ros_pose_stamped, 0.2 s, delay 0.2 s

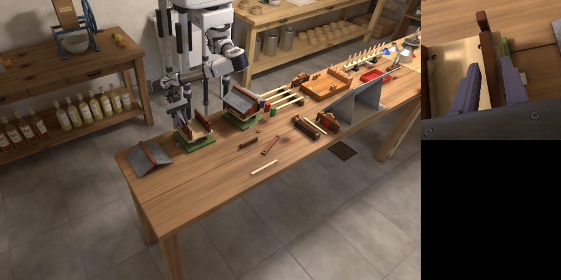R 534 -402 947, 66 0 -75, 0 -100 1, 25. Base. Camera 1518 -877 1873, -61 39 -69, 54 84 0
pose: {position: {x: 0.5340, y: -0.4022, z: 0.9470}, orientation: {x: 0.935, y: 0.003, z: 0.355, w: 0.004}}
gripper: {position: 0.0252}
base: {forward: 0.0000, left: 0.0000, turn_left: 0.000}

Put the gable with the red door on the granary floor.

pose: {position: {x: 0.5380, y: -0.3942, z: 0.9745}, orientation: {x: 0.935, y: 0.003, z: 0.355, w: 0.004}}
gripper: {position: 0.0332}
base: {forward: 0.0000, left: -0.0002, turn_left: 0.000}
